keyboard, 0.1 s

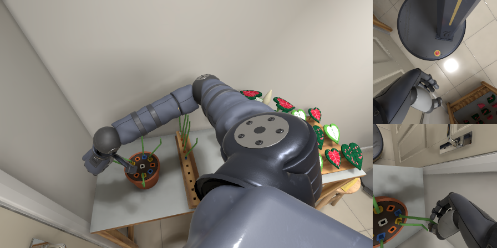R -291 591 335, -9 79 61, -71 38 -60, 0, tips 13 26 123, 20 43 116, 5 35 96, -9 33 67, -20 34 63. L -51 1042 -416, 22 59 -78, 9 -80 -59, 21, tips 15 -29 124, 21 -64 125, 4 -65 125, -12 -65 122, -28 -67 109. Base. Head -56 49. Camera 1636, 0 75 66, 100 0 0

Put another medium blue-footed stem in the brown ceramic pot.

R> f1 s1
